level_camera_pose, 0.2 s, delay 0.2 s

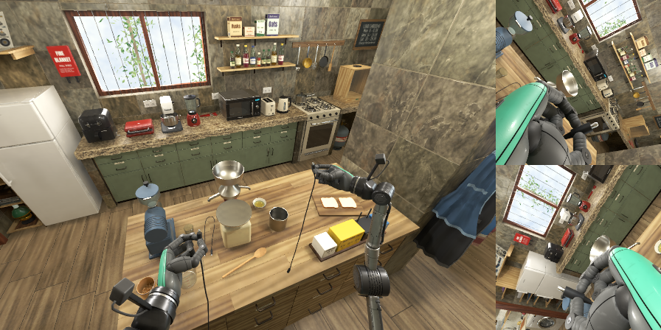R 221 435 573, -99 -5 9, 7 28 96, 0, tips 18 35 106, 19 56 107, 7 45 63, -10 44 56, -22 42 51. L -109 437 304, 70 -4 71, 67 -29 -68, 1, tips 18 -35 106, 19 -56 108, 6 -46 63, -10 -44 56, -23 -42 51. Base. Camera 1155, 0 58 81, 100 0 0
R555609393401495509507528596000t500500500i500500500m500500500r500500500l500500500 L473609326570496571567471432001t500500500i500500500m500500500r500500500l500500500 B500500500

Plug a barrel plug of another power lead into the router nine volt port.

R554610404402493518516528595000t501509495i502491494r500500499 L473609326570496571567471432000t501492496i502509495
